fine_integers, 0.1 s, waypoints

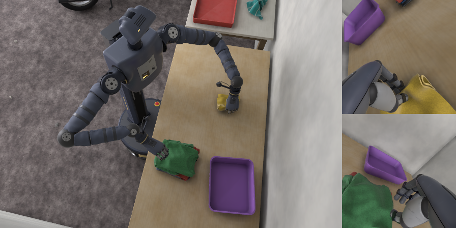R 458 -252 972, 30 7 -95, 93 22 31, 20, tips 15 29 124, 21 65 126, 4 65 125, -13 65 121, -27 66 109. L 528 275 820, -9 13 -99, -53 83 15, 4, tips 17 -33 125, 22 -51 126, 5 -51 127, -13 -48 122, -28 -49 109. Base. Camera 837 -553 2382, -32 32 -89, 74 67 -2
45819,-25221,97209,18120,22951,3579,2026,1496,2943,12412,2111,6451,12562,399,6488,12536,-1281,6451,12124,-2749,6649,10892,52825,27535,81981,8640,-29627,-2254,368,1747,-3269,12477,2198,-5140,12602,491,-5133,12715,-1294,-4767,12158,-2790,-4921,10947,0,0,0

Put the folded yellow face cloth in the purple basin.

45815,-25250,97191,18053,23006,3583,2084,1485,2886,12415,2113,6446,12563,397,6483,12539,-1277,6411,12164,-2815,6639,10985,52691,27683,83781,8682,-29762,-1898,90,1984,-7145,10665,1886,-2936,11500,491,-3633,11915,-1283,-4718,12134,-2774,-4958,10944,1,3,1
